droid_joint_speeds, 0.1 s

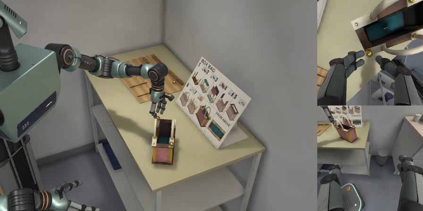R joints -21 46 137 70 -48 60, 411 -152 216, 50 71 -50, 82 -58 0, 126, tips 0 -75 146, 12 74 147, -12 74 147. L joints 9 52 107 55 -109 96, 433 440 162, 0 0 -100, -13 -99 1, 25, tips 0 21 145, 12 -21 147, -12 -21 146. Torso joints 804. Base. Camera 935 -774 1251, -30 73 -62, 92 39 1

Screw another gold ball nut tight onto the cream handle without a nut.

[0.00, 0.00, 0.00, 0.00, 0.00, 0.00, 0.00, 0.000, 0.000, 0.000, 0.000, 0.000, 0.000, 0.000, 0.000, 0.000, -0.08, -0.09, -0.06, -0.13, 0.09, 0.01, 0.79, 0.000, 0.029, 0.007, 0.000, -0.030, 0.006, 0.000, -0.015, 0.000, 0.000, 0.000, 0.000, 0.00]
